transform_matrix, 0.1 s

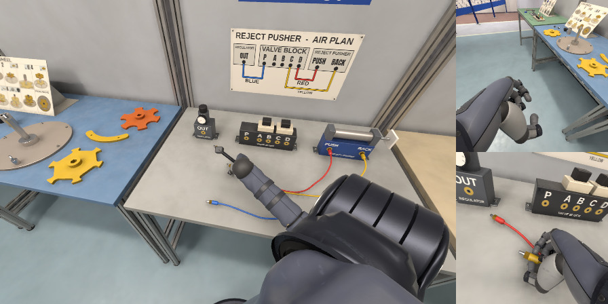R 489 -423 -3, 40 12 -91, 31 -95 1, 5, tips 18 35 107, 18 66 107, 6 44 74, -10 41 66, -21 40 59. L 436 385 238, 28 -52 -81, -82 -57 8, 14, tips 17 -26 107, 17 -68 108, 7 -43 74, -10 -40 66, -21 -39 60. Base. Head -42 45. Camera 109 -54 635, 52 -47 -71, -67 -74 0
right matrix: 0.861 0.311 0.403 0.489 0.285 -0.951 0.124 -0.423 0.421 0.008 -0.907 -0.003; gripper: 0.005; thumb: 0.018 0.035 0.107; index: 0.018 0.066 0.107; middle: 0.006 0.044 0.074; ring: -0.010 0.041 0.066; little: -0.021 0.040 0.059
left matrix: 0.504 -0.816 0.285 0.436 -0.634 -0.573 -0.520 0.385 0.587 0.082 -0.805 0.238; gripper: 0.014; thumb: 0.017 -0.026 0.107; index: 0.017 -0.068 0.108; middle: 0.007 -0.043 0.074; ring: -0.010 -0.040 0.066; little: -0.021 -0.039 0.060
base: 0.000 0.000 0.000
head: -0.736 0.790

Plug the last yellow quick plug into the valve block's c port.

right matrix: 0.864 0.312 0.395 0.488 0.282 -0.950 0.133 -0.422 0.417 -0.003 -0.909 -0.008; thumb: 0.017 0.035 0.107; index: 0.017 0.067 0.108
left matrix: 0.504 -0.816 0.284 0.437 -0.634 -0.573 -0.520 0.384 0.586 0.082 -0.806 0.238; gripper: 0.015; middle: 0.007 -0.043 0.073
head: -0.734 0.790
